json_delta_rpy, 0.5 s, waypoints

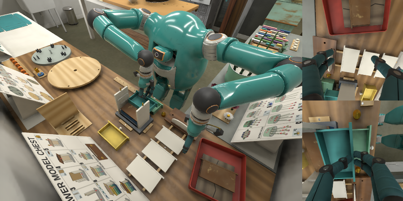R 347 62 100, 0 1 -100, -100 -2 0, 1, tips 0 -9 145, 12 9 146, -12 9 146. L 431 380 146, -2 4 -100, 99 15 -1, 91, tips 0 55 145, 12 -54 147, -12 -54 147. Base. Camera 728 418 668, -50 -42 -76, -66 75 1

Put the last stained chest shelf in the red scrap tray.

{"right": {"position": {"x": -27.9, "y": -0.5, "z": 0.1}, "rotation": {"roll": 0.0, "pitch": 0.1, "yaw": 0.1}, "grip": 0.00, "thumb": {"thumb_x": 0.0, "thumb_y": 14.3, "thumb_z": -7.4}, "index": {"index_x": 0.0, "index_y": -11.5, "index_z": -4.7}, "middle": {"middle_x": 0.0, "middle_y": -10.7, "middle_z": -4.6}}, "left": {"position": {"x": 5.8, "y": -131.7, "z": 51.7}, "rotation": {"roll": -1.9, "pitch": -0.9, "yaw": -6.3}, "grip": 0.73, "thumb": {"thumb_x": 0.0, "thumb_y": 0.6, "thumb_z": 0.0}, "index": {"index_x": 0.0, "index_y": -0.3, "index_z": 0.0}, "middle": {"middle_x": 0.0, "middle_y": -0.3, "middle_z": 0.0}}}
